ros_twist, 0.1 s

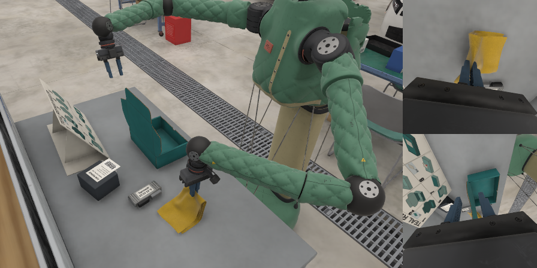R 811 -297 306, -6 34 -94, -98 -20 -1, 39. L 689 328 96, 8 2 -100, 99 14 8, 4. Base. Camera 989 959 939, -35 -69 -63, -90 43 4

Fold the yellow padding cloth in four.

right_twist: {linear: {x: 0.000, y: 0.000, z: 0.000}, angular: {x: 0.00, y: 0.00, z: 0.00}}
right_gripper: {position: 0.039}
left_twist: {linear: {x: -0.110, y: -0.016, z: -0.087}, angular: {x: 0.05, y: -0.36, z: 0.00}}
left_gripper: {position: 0.005}
cmd_vel: {linear: {x: 0.000, y: 0.000}, angular: {z: 0.00}}
